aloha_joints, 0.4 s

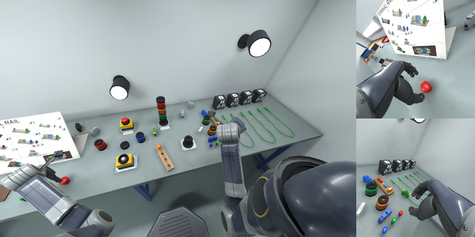R joints 39 5 -29 123 -33 -85 51, 424 -380 1012, 31 -15 -94, 36 -90 26, 28, tips 15 26 124, 24 68 125, 7 69 125, -10 40 66, -21 39 59. L joints 24 22 22 86 -10 -69 3, 447 528 883, 0 0 -100, -64 -77 0, 55, tips 15 -12 124, 24 -81 125, 6 -82 125, -10 -40 66, -21 -39 60. Torso joints 656. Base. Camera 110 -19 1517, 66 -17 -73, -25 -97 0
[0.415, 0.378, 0.389, 1.496, -0.181, -1.198, 0.056, 0.57, 0.015, -0.012, 0.124, 0.024, -0.081, 0.125, 0.006, -0.082, 0.125, -0.010, -0.040, 0.066, -0.021, -0.039, 0.060, 0.673, 0.086, -0.501, 2.149, -0.578, -1.492, 0.898, 0.29, 0.015, 0.026, 0.124, 0.024, 0.068, 0.125, 0.007, 0.069, 0.125, -0.010, 0.040, 0.066, -0.021, 0.039, 0.059, 0.656, 0.000, 0.000, 0.000]

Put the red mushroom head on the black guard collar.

[0.412, 0.334, 0.392, 1.395, -0.176, -1.060, 0.082, 0.57, 0.015, -0.012, 0.124, 0.024, -0.081, 0.125, 0.006, -0.082, 0.125, -0.010, -0.040, 0.067, -0.021, -0.039, 0.060, 0.673, 0.086, -0.500, 2.149, -0.578, -1.491, 0.898, 0.29, 0.015, 0.026, 0.124, 0.023, 0.068, 0.125, 0.007, 0.069, 0.125, -0.010, 0.040, 0.066, -0.021, 0.039, 0.060, 0.656, 0.000, 0.000, 0.000]
